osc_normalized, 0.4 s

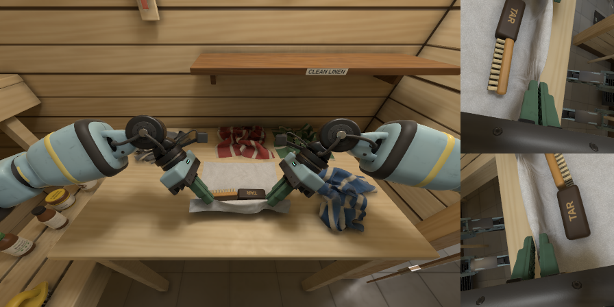R 443 -108 870, -27 58 -77, 94 -1 -34, 8. L 443 57 876, -29 -57 -77, -94 1 34, 2. Base. Head 0 42. Camera 226 0 1223, 74 0 -67, 0 -100 0

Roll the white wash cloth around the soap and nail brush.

[0.171, -0.001, 0.024, 0.003, 0.239, 0.002, 0.87, 0.197, 0.000, 0.022, -0.001, 0.245, 0.009, 0.97, 0.000, 0.000, 0.000, 0.000, 0.000]
